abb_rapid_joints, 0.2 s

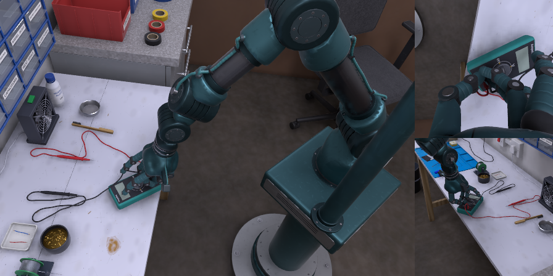R joints -58 35 114 0 18 -4, 323 483 806, 12 19 -97, 46 86 22, 0, tips 0 -8 143, 35 78 145, 12 0 143, -12 10 146, -35 78 145. Camera -127 763 1654, 43 -46 -77, -64 -76 9
MoveAbsJ [-58.0,35.4,113.7,0.2,18.0,-3.7], vmax, fine, tool0;
g_MoveTo 0.0;
Set_thumb [0.0,-7.8,143.0];
Set_index [34.5,77.6,145.2];
Set_middle [11.5,0.0,143.2];
Set_ring [-11.5,9.7,146.5];
Set_little [-34.5,77.9,145.3];

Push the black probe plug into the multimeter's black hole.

MoveAbsJ [-58.1,35.6,113.4,0.2,18.0,-3.5], vmax, fine, tool0;
Set_thumb [0.0,9.0,134.0];
Set_index [34.5,78.5,145.2];
Set_middle [11.5,-8.4,138.9];
Set_ring [-11.5,-7.4,138.4];
Set_little [-34.5,77.6,145.5];
